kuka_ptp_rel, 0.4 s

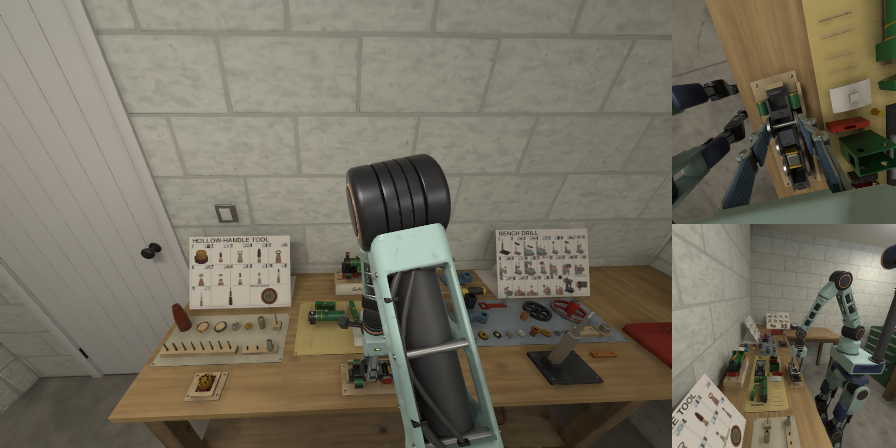R joints -21 31 -20 130 27 22 68, 394 21 72, 1 0 -100, 100 1 1, 48. Torso joints 452. Base. Camera 11 132 759, 88 -3 -48, -3 -100 0

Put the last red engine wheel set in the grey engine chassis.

PTP_REL {A1 0.39, A2 0.48, A3 0.43, A4 -0.07, A5 0.34, A6 -0.43, A7 -0.32}
GRIP(37.7)
